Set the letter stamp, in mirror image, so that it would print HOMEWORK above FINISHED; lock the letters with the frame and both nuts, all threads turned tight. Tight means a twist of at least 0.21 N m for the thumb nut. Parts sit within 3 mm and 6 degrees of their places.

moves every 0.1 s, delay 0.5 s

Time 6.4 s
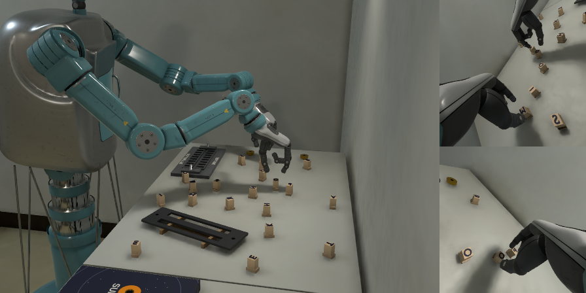C519 R541625567500600500599500490019t515523625i516571626m506543574e452595540 L536625620500600500419500559019t515477624i515430625m506457575e458581676

R503533500t500507500i500495500e500500488 L500506500500500501500
R503528498t500507500i500495500e501499489 L501508500
R501513499t500506500i500495500e502499493 L501507500
R500503500500500500500t500506500i500495500e501499497
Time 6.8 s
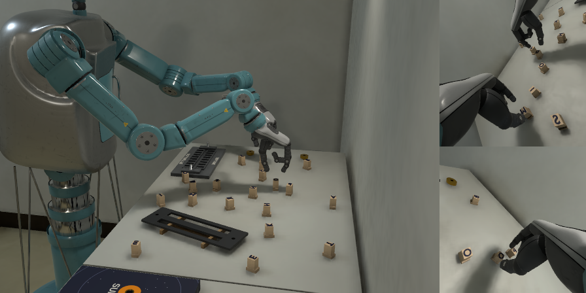C519 R541624567500600500599500490019t515523625i516571626m506543574e452595540 L536624620500600500419500559019t515477624i515430625m506457575e458582676

R500501500t500505500i500495500e501500499 L499501500
Rt500506500i500494500
Rt500502499i500498499 L500501500
Rt500507498i501494498m500500499
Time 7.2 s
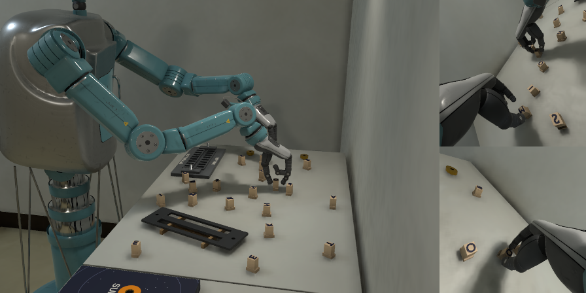C519 R542634567500600500599500490010t516530625i516566626m506543574e453595537 L536626620499600500419499559019t515477624i515430625m506457575e458582675

R500500500t501511496i502489496m500500497
R500493500t501514495i502487496e503497495
R498485501500499500500m500500497e505494489
R491476505501494499500i502486496m500500497e504494480
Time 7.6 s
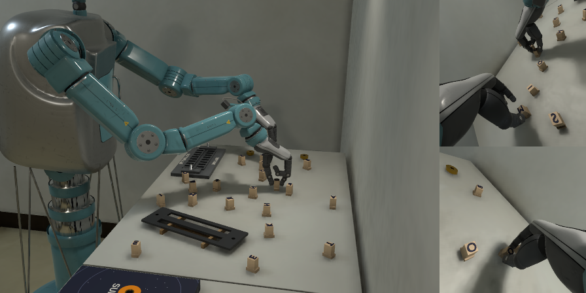C519 R542634567500600500599500490004t516534625i516562626m506543574e453595536 L536627620499600500419499559019t515477624i515430625m506457575e458583675

R482471512501487498500m500500497e501495473
R470475521502477497500m500500497e493502471
R459484528504469497500e484508473
R453493532505464497500m500500497
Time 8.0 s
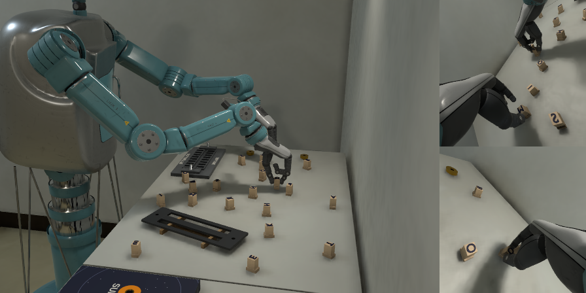C519 R542632567500600500599500490002t516536624i516561625m506544572e453595535 L536627620499600500419499559019t515477624i515430625m506457575e458583675

R452498533506463497500
R452500533506462497500
R452500533506462498500m500500497
R452500533507462499500
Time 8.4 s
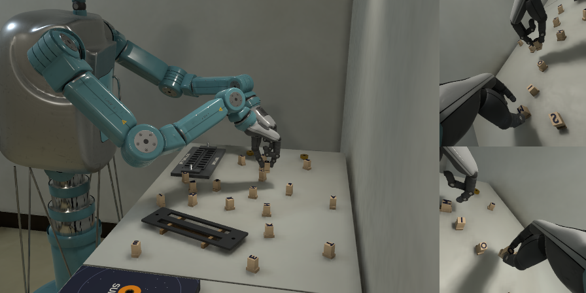C519 R532622574504600502599496515002t516535624i516561626m506544568e453593525 L536627620499600500419499559019t515477624i515430625m506457575e458583675

R453501533507463500500
R457501531507466501500m500501498
R463500528506470502500
R475500519504479502500
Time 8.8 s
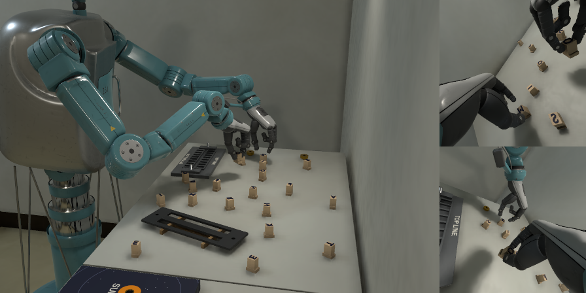C519 R509620589504599513572488568002t516535624i516561626m506544566e445597514 L536627620499600500419499559019t515477624i515430625m506457575e458583675

R486501511503488501500
R494502505
hold
R500500500
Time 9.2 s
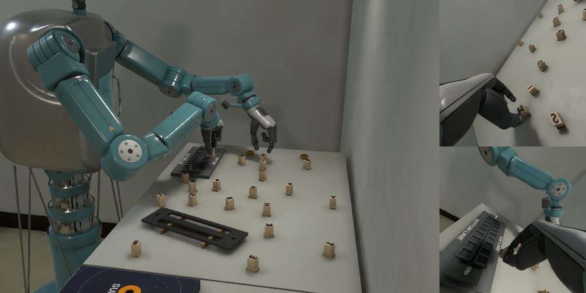C519 R492621601496598521536482592002t516535624i516561626m506544563e445597513 L536627620499600500419499559019t515477624i515430625m506457575e458583675

hold
R500501500
R501510500501501500500
R502519500503502501500
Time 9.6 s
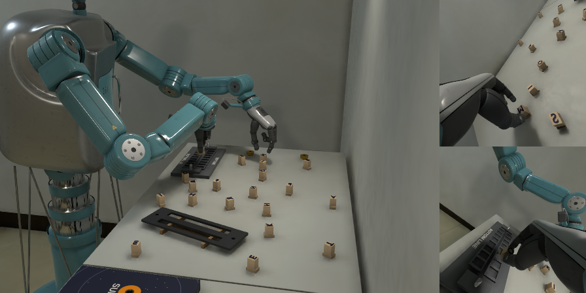C519 R486621605491597523521479595003t516535624i516561626m506545562e446597516 L536627620499600500419499559019t515477624i515430625m506457575e458583675

R501519499
R500514500501501500500
R500509500
R500507500
R501504499
R501501498
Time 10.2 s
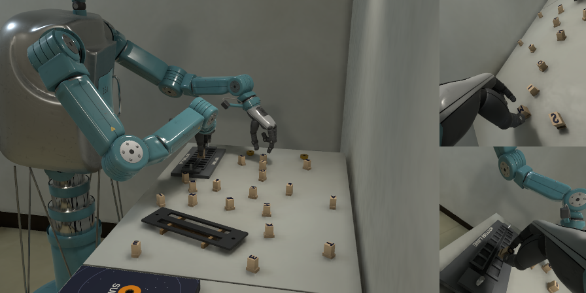C519 R487625605491596525523477595003t516535624i516561626m506545562e444598516 L536627620499600500419499559019t515477624i515430625m506457575e458583675

R502500498
R502500498499500499500
R500501501494500497500
R498503504487500495500
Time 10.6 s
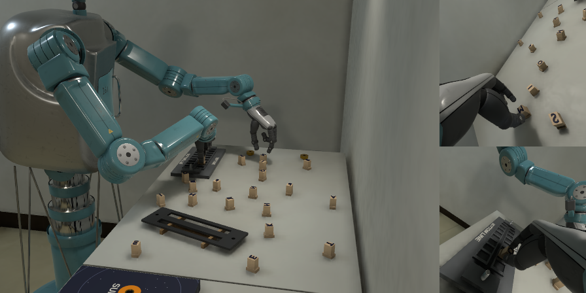C519 R487630605491596526524477594003t516535624i516561626m506545562e442600516 L536627620499600500419499559019t515477624i515430625m506457575e458583675

R497504507484500494500
R497504506485500495500
R498503504491500497500
hold
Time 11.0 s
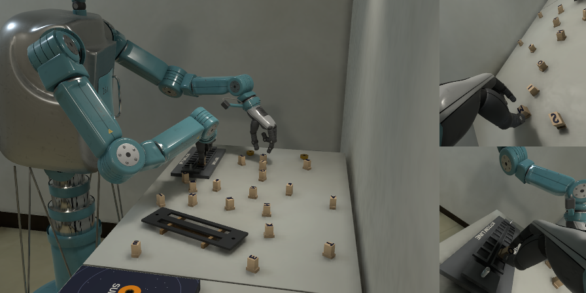C519 R487630605491596526524477594003t516535624i516561626m506545562e442599516 L536627620499600500419499559019t515477624i515430625m506457575e458583675

hold
R500501500500500500500t502509497i501490496 L501512500t501496500i500503500
Rt500503499i500496499 L502522499t501494500i500505500
R500501500t500499500i500501500 L502519499t500494500
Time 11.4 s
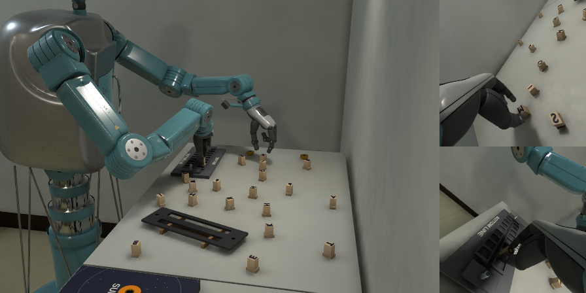C519 R486631606499600506523494597002t516536624i516561626m506545562e446598520 L536627620499600500419499559019t515477624i515430625m506457575e458583675

R500500500t500499500i500502500 L501509500t500495500i500505500
Rt500498500i500502500 Lt500495500i500505500
R500499500t500498500i500502500 Lt500496500i500505500
R500494500t500494500i500505500m500500502 Lt500495500i500506500
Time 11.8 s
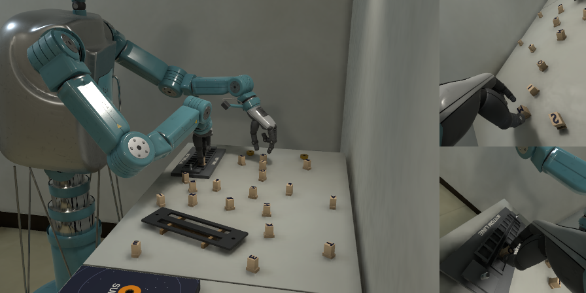C519 R486631606500600503523497597003t516535624i516561626m506545562e447598521 L536629620499600500419500559018t515477625i515430625m506457575e458583675

R500488499t500491500i500508500 Lt500499499i500502499
R502484492500503500500m500498507 Lt500494498i501506498m500500498
R503483481500507500500i499503500m500499509 L500499500t501489496i502510496m500500497
R505483464500512500500m500499508 L500493500t501486496i502512496
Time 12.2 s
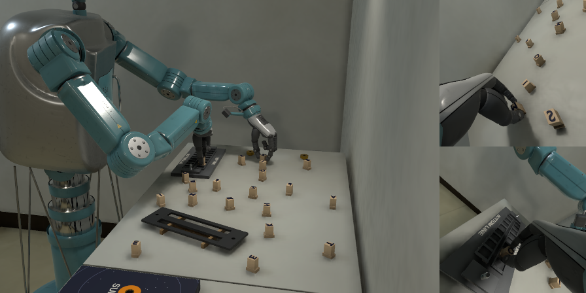C519 R486631606500600503523497597006t516533624i516563626m506545562e447598521 L536634620499600500419499559008t515470625i516436626m506457575e457584673

R507484450499516500500t500499500m500500505 L499484500500501499500t501487496i502512496m500500497
R507490442499519500500 L496475499500507499500m500500497
R505497440499521501500 L491470498500515499500m500500497
R503500439500521501500m500501501 L484475497500525498500m500500497
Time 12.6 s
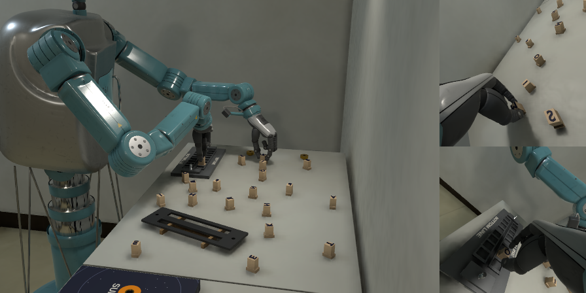C519 R487627605500600503524497597017t515525624i516570626m506544565e448596520 L536634620499600500419499559006t515469624i515439625m507456574e457584673

R501500439500521500500 L479485498500532497500
R499500439499521500500 L476493497500537497500m500500497
R498500439499521501500 L475498497499539497500
R496501439499521501500 L475501497498539497500m500500497
